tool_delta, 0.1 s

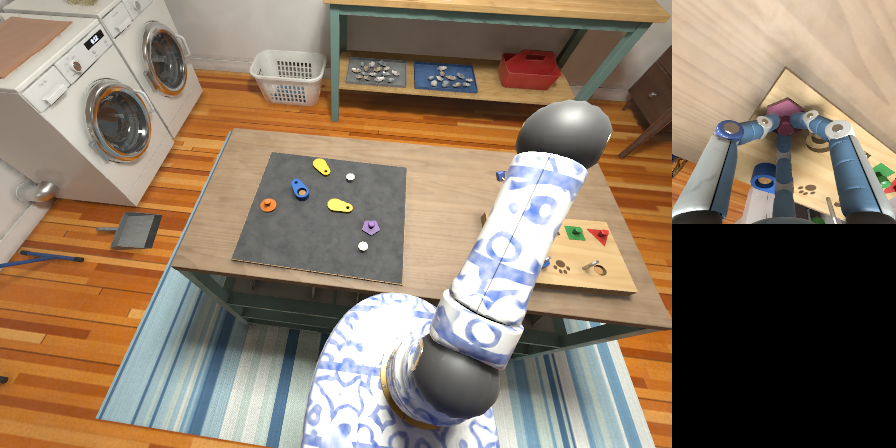R 492 713 441, 0 100 1, 100 0 0, 15, tips 0 -14 146, 14 8 146, -14 8 146. Base. Camera 777, 0 85 52, 100 0 0

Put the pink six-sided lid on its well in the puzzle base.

R500500506500500500485t500507497i491494495m510496495 B500500500
